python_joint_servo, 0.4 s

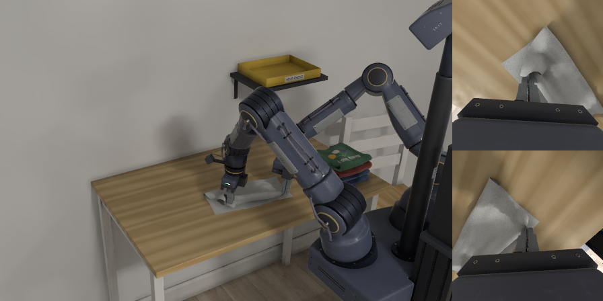R joints -25 56 17 92 -48 50 -57, 445 75 32, 13 0 -99, -78 -62 -10, 2. L joints 15 34 9 104 -40 39 -121, 486 278 35, 13 0 -99, 61 -79 8, 2. Torso joints 436. Base. Camera -737 1049 985, 75 -46 -47, -51 -86 2
right.servo_j([-0.441, 0.984, 0.296, 1.612, -0.835, 0.870, -0.988])
right.gripper.move(0.002)
left.servo_j([0.269, 0.587, 0.157, 1.810, -0.699, 0.675, -2.107])
left.gripper.move(0.002)
torso.move(0.436)
base.move(0.000, 0.000, 0.000)

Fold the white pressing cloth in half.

right.servo_j([-0.438, 0.991, 0.298, 1.639, -0.831, 0.856, -0.977])
right.gripper.move(0.000)
left.servo_j([0.280, 0.576, 0.145, 1.866, -0.709, 0.651, -2.097])
left.gripper.move(0.005)
